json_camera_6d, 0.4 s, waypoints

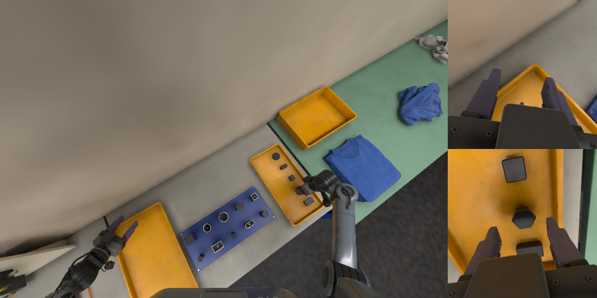R 407 203 893, 0 36 93, 86 -48 18, 64. L -405 310 738, 25 -47 85, 95 29 -11, 59. Base. Head 0 69. Camera 971, 0 -36 -93
{"right": {"position": [0.407, 0.203, 0.893], "rotation": [-0.514, -0.798, 0.314, 0.858, -0.480, 0.184], "gripper": 0.064}, "left": {"position": [-0.405, 0.310, 0.738], "rotation": [0.192, -0.832, -0.521, 0.950, 0.290, -0.114], "gripper": 0.059}, "base": [0.000, 0.000, 0.000], "head": [-0.001, 1.201]}

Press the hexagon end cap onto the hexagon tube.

{"right": {"position": [0.408, 0.204, 0.905], "rotation": [-0.499, -0.809, 0.311, 0.867, -0.463, 0.184], "gripper": 0.053}, "left": {"position": [-0.405, 0.310, 0.738], "rotation": [0.191, -0.831, -0.522, 0.950, 0.290, -0.114], "gripper": 0.059}, "base": [0.000, 0.000, 0.000], "head": [-0.001, 1.201]}
